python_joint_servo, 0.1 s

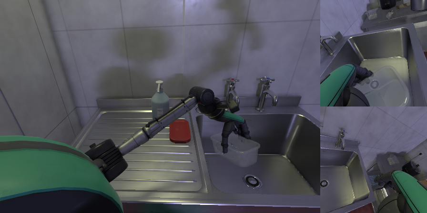R joints 123 1 -83 46 -100 90 -135, 590 28 444, 0 0 -100, 100 0 0, 96, tips 15 -12 123, 21 106 124, 4 106 125, -13 107 122, -28 104 102. L joints 40 42 -20 91 64 -74 8, 570 245 108, -7 -29 -95, -96 26 -1, 85, tips 15 2 124, 21 -103 125, 4 -93 126, -12 -96 122, -28 -98 106. Torso joints 317. Camera 87 69 507, 57 67 -47, 74 -67 -4
right.servo_j([2.141, 0.020, -1.441, 0.809, -1.754, 1.572, -2.362])
right.gripper.move(0.096)
right.move_thumb(0.015, -0.012, 0.123)
right.move_index(0.021, 0.106, 0.124)
right.move_middle(0.004, 0.106, 0.125)
right.move_ring(-0.013, 0.107, 0.122)
right.move_little(-0.028, 0.104, 0.102)
left.servo_j([0.695, 0.734, -0.352, 1.582, 1.112, -1.286, 0.134])
left.gripper.move(0.085)
left.move_thumb(0.015, 0.002, 0.124)
left.move_index(0.021, -0.103, 0.125)
left.move_middle(0.004, -0.093, 0.126)
left.move_ring(-0.012, -0.096, 0.122)
left.move_little(-0.028, -0.098, 0.106)
torso.move(0.317)

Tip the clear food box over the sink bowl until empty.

right.servo_j([2.141, 0.021, -1.440, 0.811, -1.753, 1.572, -2.361])
left.servo_j([0.758, 0.620, -0.382, 1.480, 1.064, -1.243, 0.233])
left.gripper.move(0.071)
left.move_thumb(0.017, -0.033, 0.123)
left.move_index(0.021, -0.085, 0.128)
left.move_middle(0.004, -0.090, 0.126)
left.move_ring(-0.013, -0.092, 0.122)
left.move_little(-0.028, -0.097, 0.106)
